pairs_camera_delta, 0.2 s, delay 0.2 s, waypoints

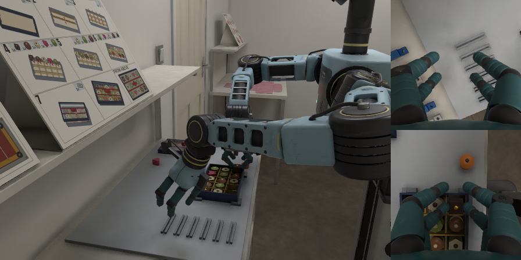R 148 108 1185, 10 69 72, 98 8 -21, 19, tips 19 -17 131, 19 18 131, -19 18 131, -19 -18 131. L -48 170 814, -33 77 54, 62 -25 74, 48, tips 19 32 131, 19 -32 131, -19 -32 131, -19 32 131. Base. Camera 1364, 1 -95 -32

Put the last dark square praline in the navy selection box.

R: position x=+0 y=+1 z=-1 rotation rx=+0.0 ry=-0.1 rz=+0.0 grip=+1 thumb thumb_x=+0 thumb_y=+0 thumb_z=+0 index index_x=+0 index_y=+0 index_z=+0 middle middle_x=+0 middle_y=-11 middle_z=-3 ring ring_x=+0 ring_y=+10 ring_z=-2 | L: position x=+0 y=+1 z=-1 rotation rx=-0.2 ry=-0.3 rz=+0.0 grip=+1 index index_x=+0 index_y=-1 index_z=+0 middle middle_x=+0 middle_y=+0 middle_z=-1 ring ring_x=+0 ring_y=+0 ring_z=-1 | base forward=+0 left=+0 turn_left=+0.0
